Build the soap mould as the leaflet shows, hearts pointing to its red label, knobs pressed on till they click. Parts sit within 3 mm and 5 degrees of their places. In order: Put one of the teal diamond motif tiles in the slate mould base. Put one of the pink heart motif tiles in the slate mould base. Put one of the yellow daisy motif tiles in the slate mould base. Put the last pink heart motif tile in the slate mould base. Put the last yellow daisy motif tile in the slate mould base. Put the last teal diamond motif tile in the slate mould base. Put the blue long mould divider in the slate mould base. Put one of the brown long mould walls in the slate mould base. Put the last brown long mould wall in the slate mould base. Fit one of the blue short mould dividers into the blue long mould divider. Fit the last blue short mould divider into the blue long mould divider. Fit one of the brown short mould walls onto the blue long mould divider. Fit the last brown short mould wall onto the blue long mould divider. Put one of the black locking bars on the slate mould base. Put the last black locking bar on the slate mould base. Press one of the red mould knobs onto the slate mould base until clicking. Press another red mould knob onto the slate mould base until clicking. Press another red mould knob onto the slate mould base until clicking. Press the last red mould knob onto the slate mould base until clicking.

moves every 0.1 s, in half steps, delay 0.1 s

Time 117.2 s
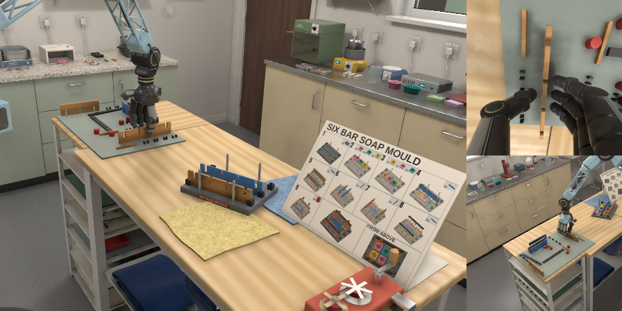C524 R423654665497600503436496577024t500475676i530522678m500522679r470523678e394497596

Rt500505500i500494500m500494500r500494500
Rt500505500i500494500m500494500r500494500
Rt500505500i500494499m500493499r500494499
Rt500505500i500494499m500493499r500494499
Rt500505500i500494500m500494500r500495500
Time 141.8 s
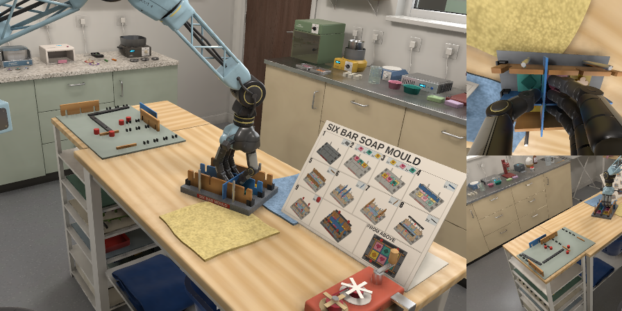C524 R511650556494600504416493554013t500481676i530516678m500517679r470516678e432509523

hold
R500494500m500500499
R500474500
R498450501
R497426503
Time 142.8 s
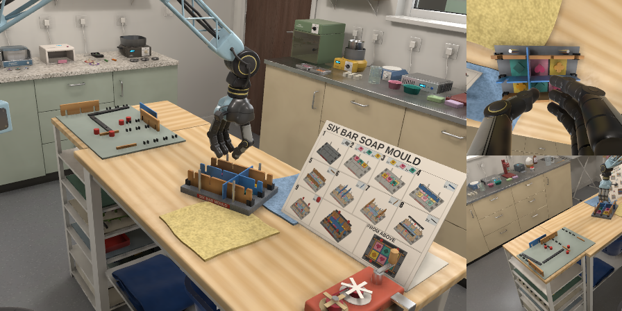C524 R504632568494600504420493559017t500479676i530518678m500519678r470518678e424496527

R436496613500536500500
R436498615500540500500
R434500616498540501500
R434498616497540499500
R434500614499540498500
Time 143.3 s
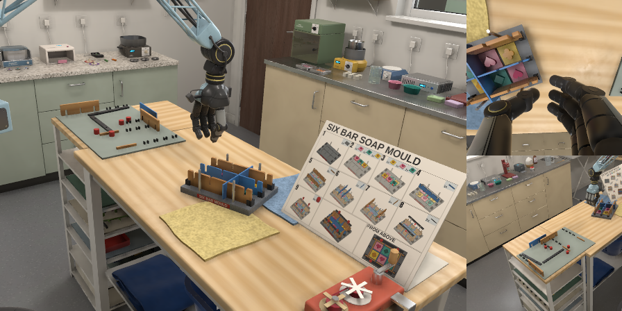C524 R487631598496600505444494583017t500479676i530518678m500519678r470518678e416489546

R436500615500540500500
R436498615500540500500
R436498615500540500500
R434500616500540500500
R436500615499540498500
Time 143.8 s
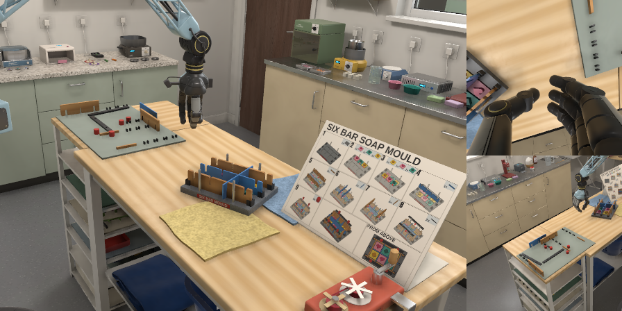C524 R470631628498600506478494597017t500479676i530518678m500519678r470518678e405486568

R436500615499540498500
R434500616500540500500
R434500614500540500500
R436500615499540498500
R434500616497540499500
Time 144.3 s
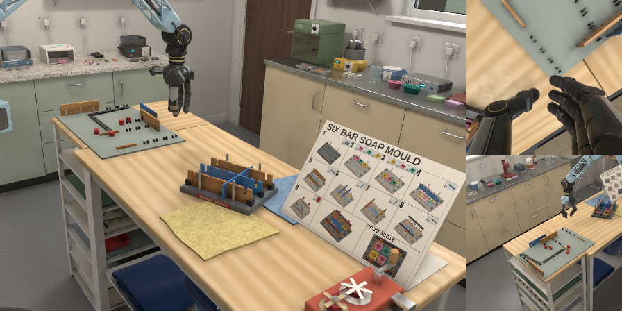C524 R453631659501600505515495599017t500479676i530518678m500519678r470518678e392489589

R434500616500540500500
R436500615500540500500
R436500613500540500500
R434500616499538498500
R436502615499540498500
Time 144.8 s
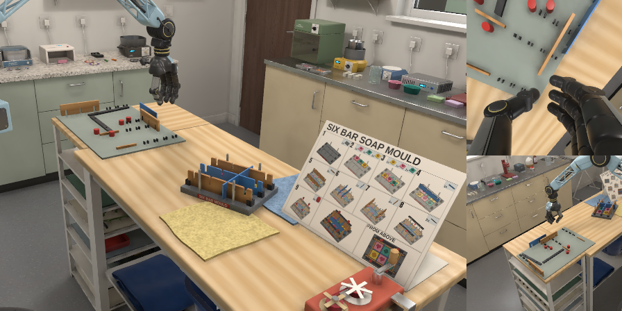C524 R436631689502600503550496586017t500479676i530518678m500519678r470518678e377497609

R436502615500540500500
R436506615502540499500
R439518610502536499500
R442534603502530499500
R455552579502520499500
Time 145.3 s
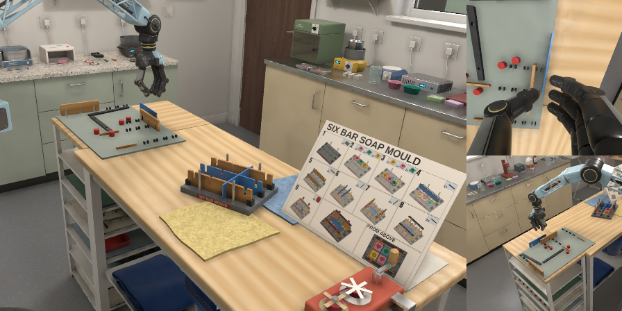C524 R419633719502600502577497564017t500479676i530518678m500519678r470518678e364514626

R472560552502512499500
R486552526
R495536510
R501518502
hold
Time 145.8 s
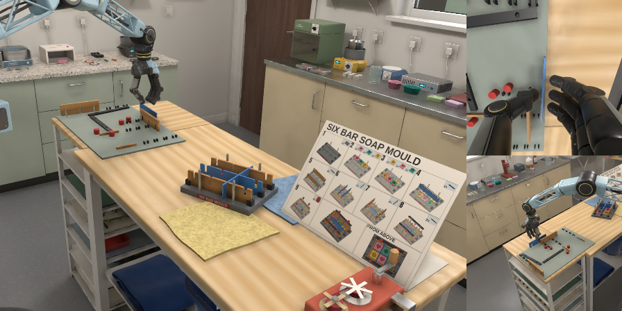C524 R413645729503600502582497557017t500479676i530518678m500519678r470518678e361531634

R501502497500500500500
R500500500
hold
R500502500t500498500i500503500m500502500r500503500
R499518498t500496500i500504500m500504500r500505500
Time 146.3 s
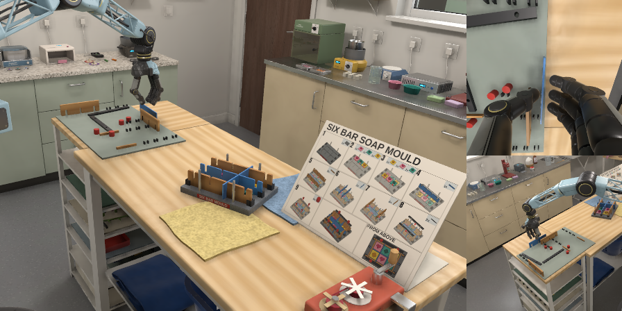C524 R413646729503600502582497557017t500479676i530518678m500519678r470518678e361531635

R499536496502500499500r500504500
R499538498
R502528499
R502514499
hold
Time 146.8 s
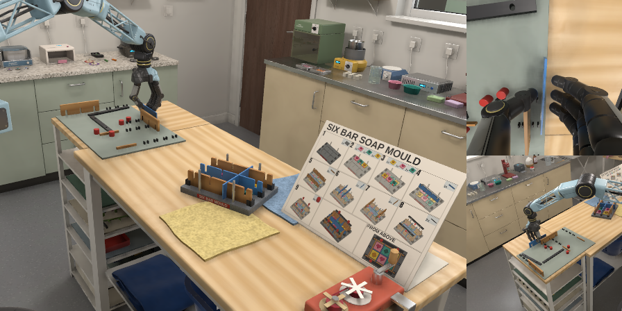C524 R413653729503600503582496557024t500475676i530522678m500522678r470522678e362534635

hold
hold
Rt500503500i500497500m500497500r500497500
Rt500505500i500496500m500496500r500495500
Ri500496500m500496500
Rt500504500i500496500m500496500r500495500
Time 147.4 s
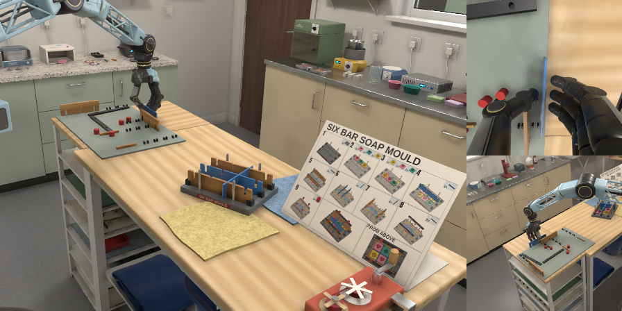C524 R413654729503600503582496557019t500478676i530519678m500520678r470519678e362535635

Rt500504500i500496500m500496500r500495500
Rt500504500i500496500m500496500r500495500
Rt500504500i500496500m500496500r500495500
Rt500504500i500496500m500496500r500495500
Rt500504500i500496500m500496500r500495500
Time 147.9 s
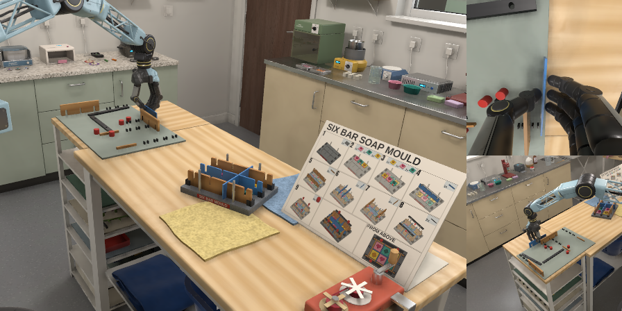C524 R413654729503600503582496557008t500483676i530514678m500515678r470512678e362535635

Rt500504500i500495500m500496500r500495500
Rt500502500i500495500m500496500r500499500
Rt500499500i500495500m500496500
Rt500503499i500499500m500499500r500497499
Rt500509496i500497498m500498498r500494498
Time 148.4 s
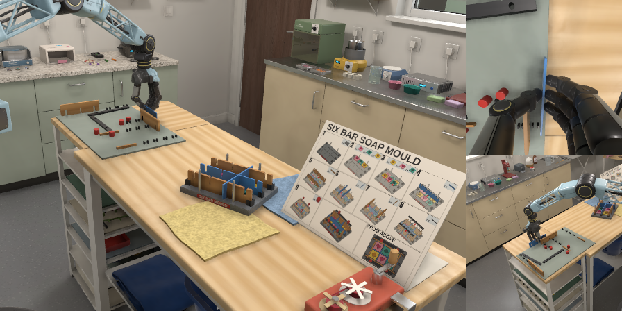C524 R413653729503600503582496557002t500484676i530509679m500510678r470510678e362535635

Rt500515494i500495497m500496498r500492497
Rt500516492i500493496m500494497r500492496
R500492500t500515494
R500478500i500492497r500492497
R500460500t500514494
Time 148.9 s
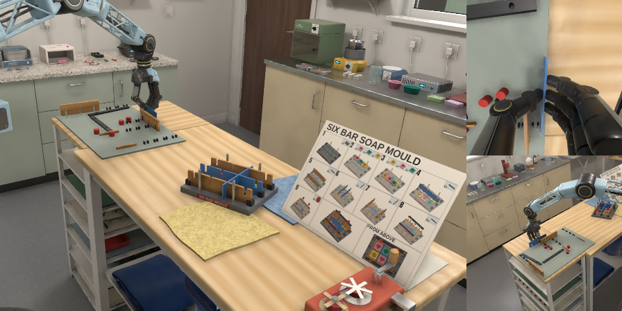C524 R413653729503600503582496557000t500487675i530510678m500510677r470509678e362534635

R500446500r500491497
R500442500
R499452498
R500466500
hold
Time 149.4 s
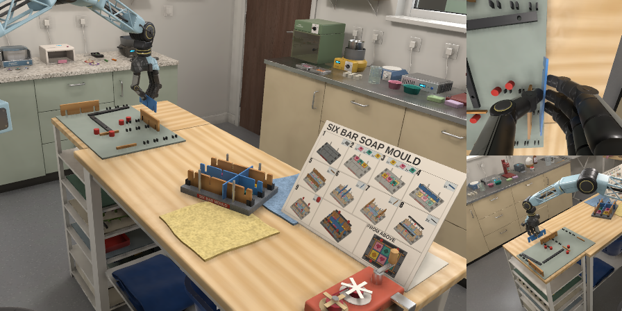C524 R413640729503600503582495557000t500487675i530510678m500510677r470509678e361527633

hold
hold
hold
R506470492
R512444479500502500500e491454486
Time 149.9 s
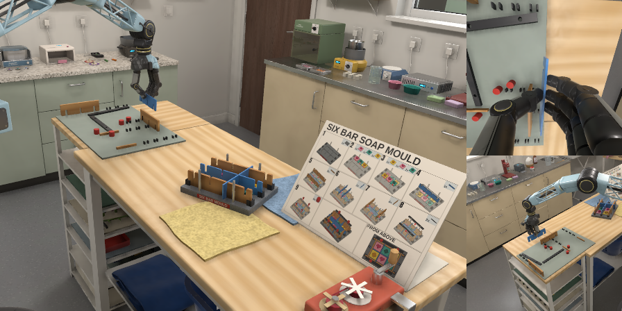C524 R413639729503600503582496557000t500487675i530510678m500510677r470509678e361526633

R527430450500508500500e495428472
R543444422500514500500
R560462399499520498500
R564478387499524498500
R563490383499526498500
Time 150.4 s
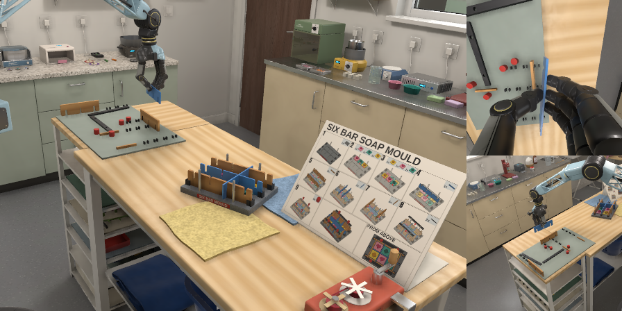C524 R424626710505600503588495548000t500487675i530510678m500510677r470509678e361508625

R565496382500526500500
R565498382498526501500
R567498381497528499500
R565498382499528498500
R565500382499526498500
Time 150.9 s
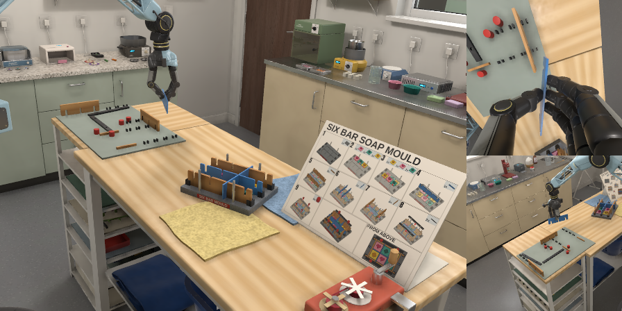C524 R441625679506600502597494524000t500487675i530510678m500510677r470508678e367494613

R567498381499526498500
R566498384497526499500
R566498384497526499500
R567500381499528498500
R567500381499528498500
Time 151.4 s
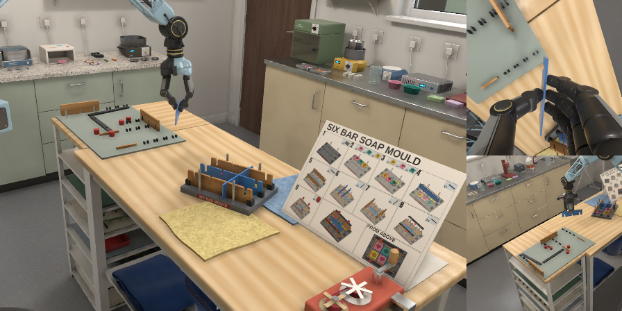C524 R459625649507600500600493501000t500487675i530510678m500510677r470508678e374487603

R565498382497526499500
R565498382497526499500e532498470
R565500382499526498500e534500469
R565500382499528498500
R565498382499528498500
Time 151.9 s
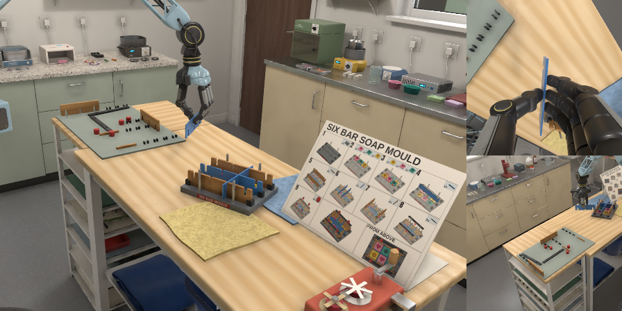C524 R476625618508600498597491476000t500487675i530510678m500510677r470508678e383485593

R565500382497526499500
R565500382497526499500
R566504384499526498500
R564506387499522498500
R556510400499516498500
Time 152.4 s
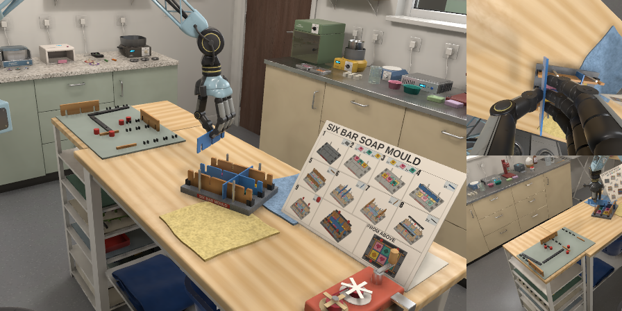C524 R494625587508600495588490453000t500487675i530510678m500510677r470508678e395487584

R544516419499510498500
R528522446
R515522469
R507514489
hold
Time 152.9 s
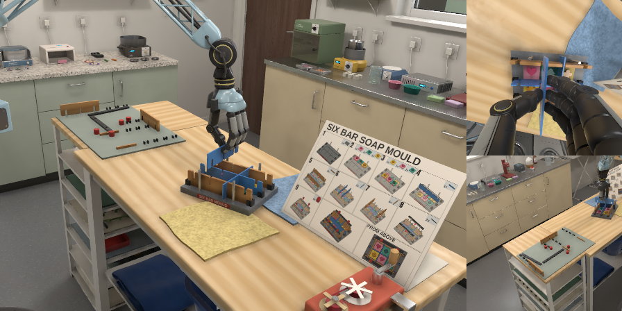C524 R503630571509599494585490448000t500487675i530510678m500510677r470508678e405491576

hold
Rt500513494i500491496r500490496
R497502499
R496520499
R494538500499500498500
R496544501
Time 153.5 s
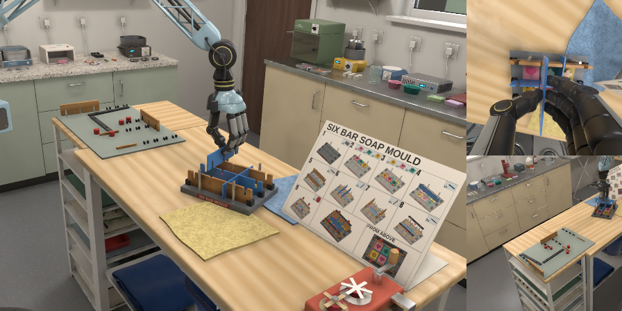C524 R503632571509599494585489448000t500487675i530510678m500510677r470508678e406492576

R498534501
R502528499
R502528499
R500530500
R500530500
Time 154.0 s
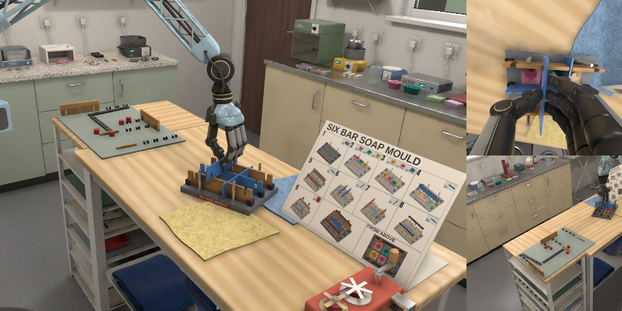C524 R502641571510599494585489448000t500487675i530510678m500510677r470508678e409497578

R500530500
R500528500
R500524500
R499520498
R499514498
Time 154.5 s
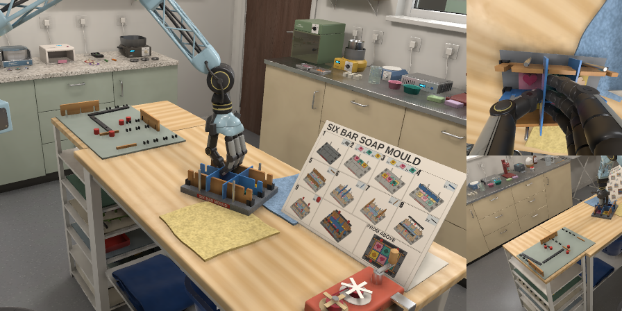C524 R503649571510599494585489448000t500487675i530510678m500509677r470508678e412502578

hold
R498500501
hold
Rt500510496i500493497m500496499r500493497
Rt500503499i500498499m500499500r500497499
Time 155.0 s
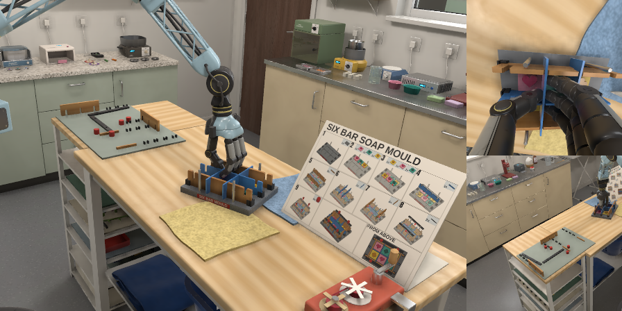C524 R503650571510599494585488448000t500487676i530510678m500510678r470509678e412503578

Rt500499500i500501500m500501500r500501500
hold
R500502500t500499500i500501500m500501500r500501500
Rm500501500r500501500
Rt500497500i500503500m500503500r500503500
Rt500493500i500507500m500507500r500508500
Rt500493500r500508500
Rt500496500
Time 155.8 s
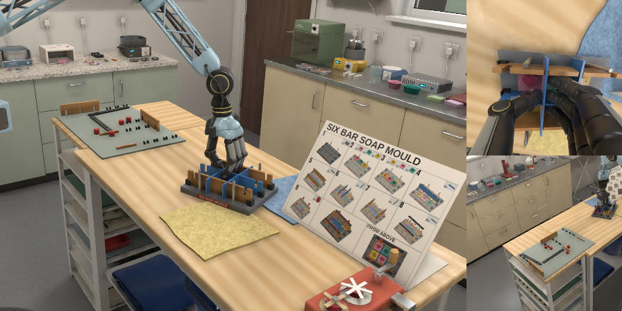C524 R503651571510599494585488448007t500483676i530514678m500513678r470513678e413503578

hold
hold
R500494500
R500474500
R500448500
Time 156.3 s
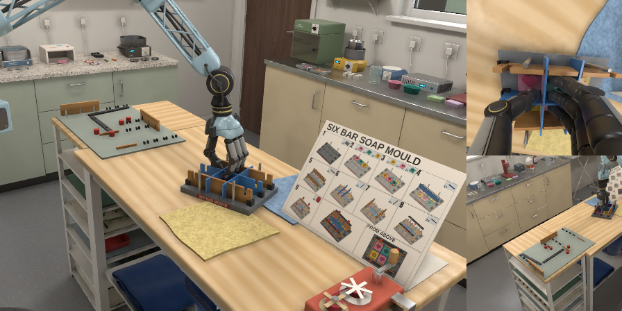C524 R503650571510599494585489448016t500479676i530519678m500518678r470519679e412503578

R499426503
R493418511
R473434545500496500500
R453458578501490502500
R437480605499482503500
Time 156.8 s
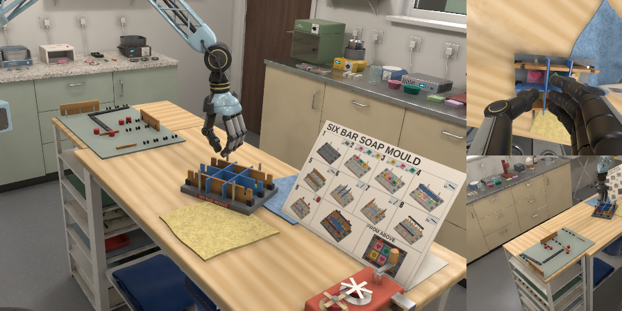C524 R499633577510599495586488450016t500479676i530519678m500518678r470519679e404492578

R432490610499476503500e446482546
R430496615501472502500e449484543
R429500613501470502500e454488537
R429500613501470504500e457490534
R429500613501470504500
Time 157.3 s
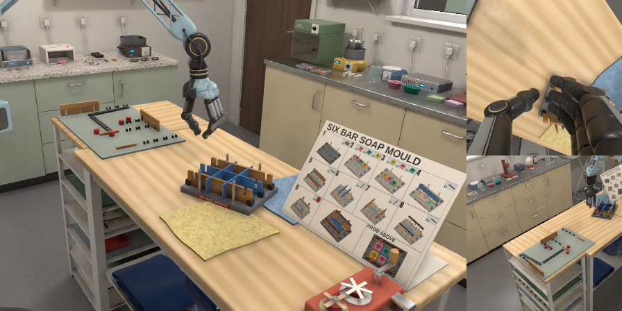C524 R481631606510599497595490471016t500479676i530519678m500518678r470519679e390486589

R432500615501470504500
R430500615501470502500
R431500613501470502500
R429500613501470502500
R431500613499470504500
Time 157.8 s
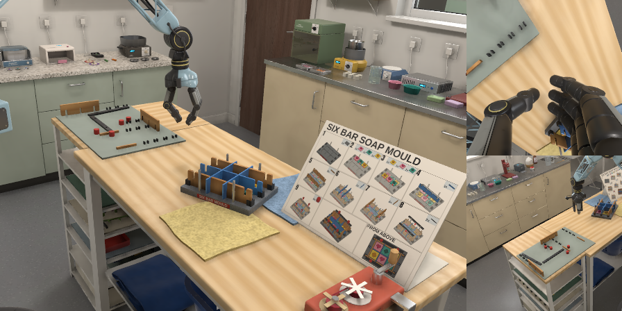C524 R462631636508600500600492499016t500479676i530519678m500518678r470519679e379486598

R430500615501470504500
R432500615501470502500
R429500613501470502500
R429500613501470502500
R431502613501470502500
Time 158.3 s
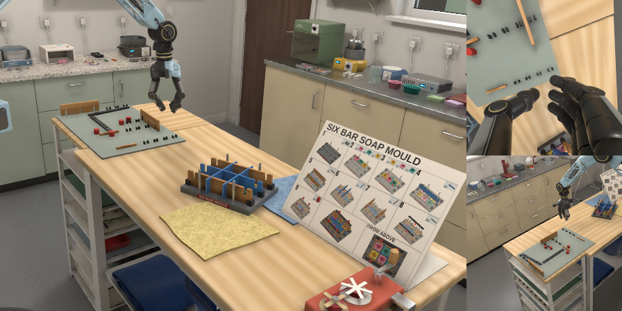C524 R443631666506600501596494526016t500479676i530519678m500518678r470519679e371489607

R431502613499470503500
R431506613499470503500
R432520610501472502500
R438532602501474502500
R451550578501480502500
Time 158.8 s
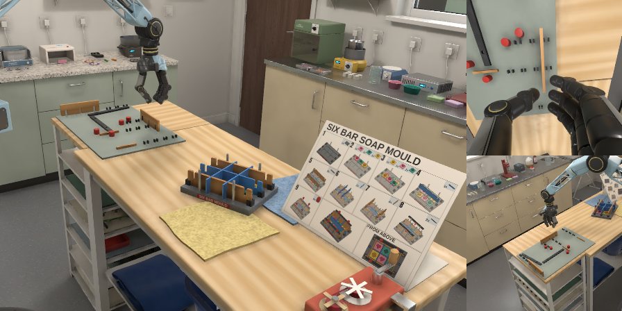C524 R425633695504600501586496551016t500479676i530519678m500518678r470519679e364499618

R468560554503488501500
R484556527
R493538511
R498520501
hold
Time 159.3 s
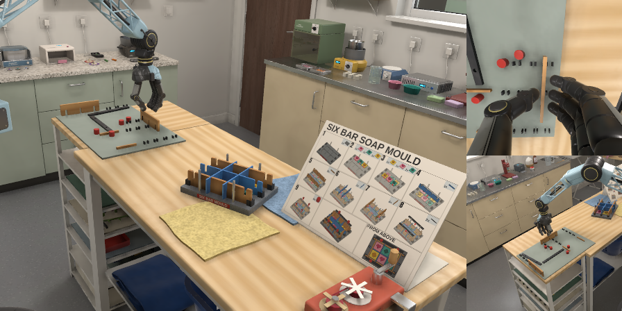C524 R418646706503600502582497557016t500479676i530519678m500518678r470519679e363511626

R501500497500500500500
hold
R500500500
R500502500t500499500i500501500m500502500r500502499
R500518500t500495500i500505500m500506500r500505499
R500534500502500499500t500494500i500506500r500506500
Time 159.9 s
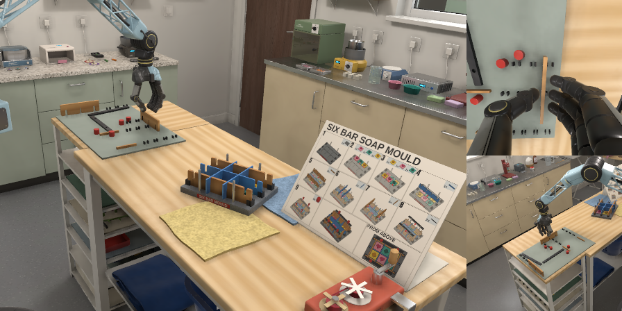C524 R418646706503600502582497557017t500479676i530519678m500519678r470519678e364512626

R500538500
R499530498
R499516498m500501500r500501500
hold
hold
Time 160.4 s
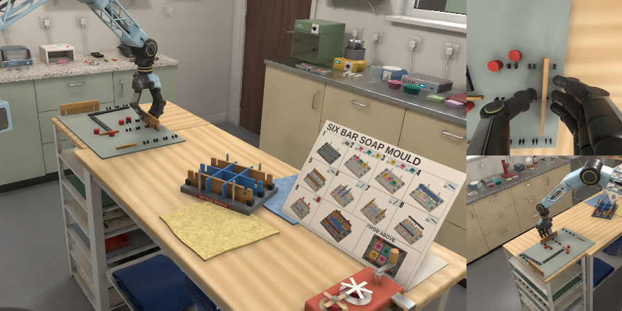C524 R418654705503600503582496557028t500473676i530525678m500524678r470524678e365516627

hold
Rt500504500i500496500m500497500r500496500
Rt500505500i500495500m500496500r500495500
Rt500505500i500495500m500496500r500495500
Rt500505500i500494500m500496500r500495500
Rt500505500i500495500m500496500r500495500
Rt500505500i500494500m500496500r500495500
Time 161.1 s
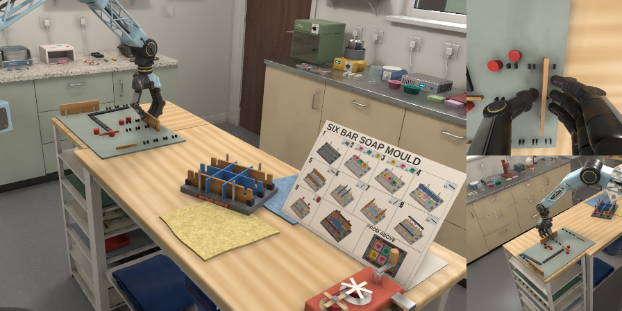C524 R418654705503600503582496557019t500478676i530519678m500520678r470519678e365516627

Rt500505500i500494500m500496500r500495500
Rt500505500i500494500m500496500r500495500
Rt500505500i500494500m500496500r500495500
Rt500501500i500499499m500495500r500495500
Rm500495500r500499499
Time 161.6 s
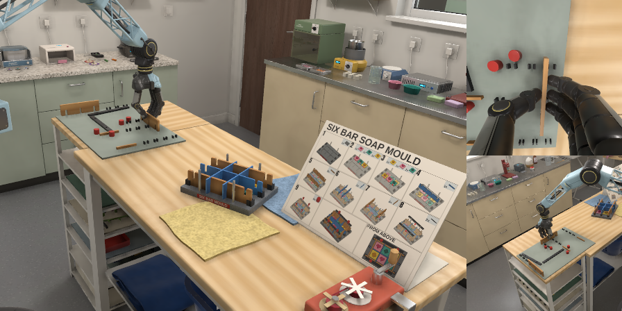C524 R418654705503600503582496557008t500484676i530512679m500514678r470513678e365516627

Rt500500499i500500499m500495500r500500499
Rt500504499i500498500m500499500r500497499
Rt500510496i500495498m500498498r500494498
Rt500516493i500492497m500495497r500491497
Rt500517493i500491497m500493497r500491497
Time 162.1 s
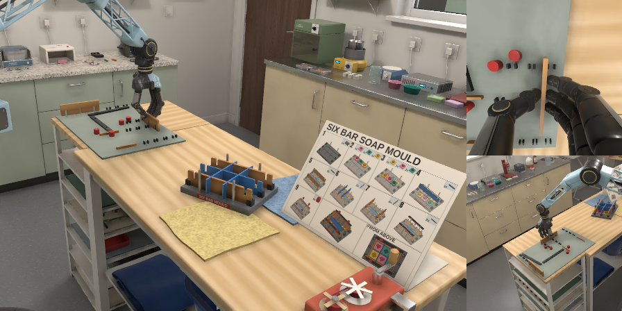C524 R418654705503600503582496557005t500484676i530512678m500512678r470511678e365516627

R500492500i500491497
R500480500
R500468500t500515494m500492497
R502464499r500490496
R500470500
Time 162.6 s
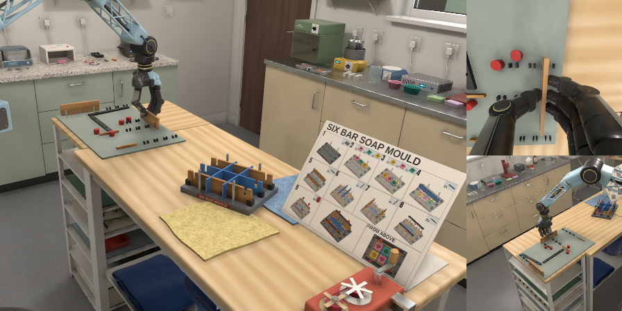C524 R418650705503600503582496557003t500485676i530512678m500512678r470511678e364513627

R500486500
hold
hold
hold
R503470497499498498500
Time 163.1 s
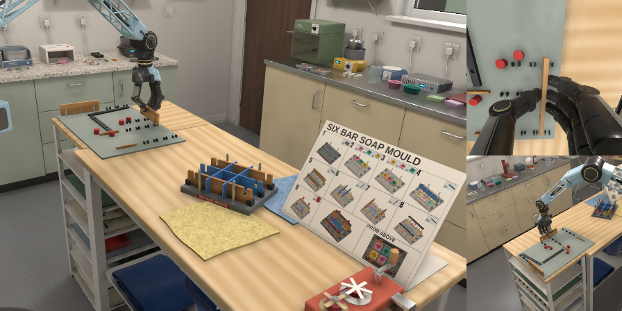C524 R418647706503600503582496557003t500485676i530511678m500511678r470511678e364511626

R507438489499496498500
R519414470500488500500
R535414448499480503500
R553430422498472501500e525434443
R563452406500464500500e535440437
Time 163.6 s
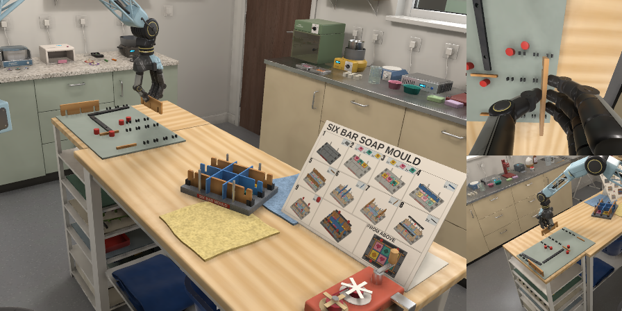C524 R422632700503600503577495564003t500485676i530511678m500511678r470511678e365500619

R569474393500460500500
R575490387499460503500
R577498386499458503500
R575500387498458501500
R575498387500458500500
